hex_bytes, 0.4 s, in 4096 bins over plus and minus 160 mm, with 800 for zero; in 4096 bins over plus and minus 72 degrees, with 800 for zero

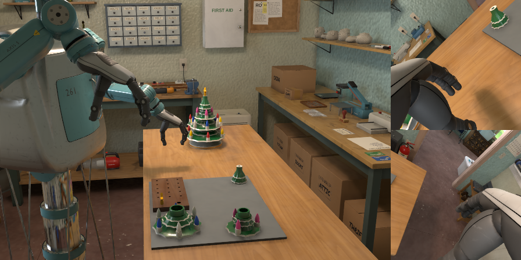R -161 207 828, 0 100 0, 97 0 -26, 96, tips 15 -12 123, 21 106 124, 4 106 125. L -97 507 1603, 0 100 1, -98 0 -18, 56, tips 15 -11 124, 24 -82 126, 7 -82 125. Base. Camera 619, 0 28 96, 100 2 0

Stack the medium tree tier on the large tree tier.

8008008008008008000008008008008008008008008008008008008008008008006AB800800800800800800800800800A77246803
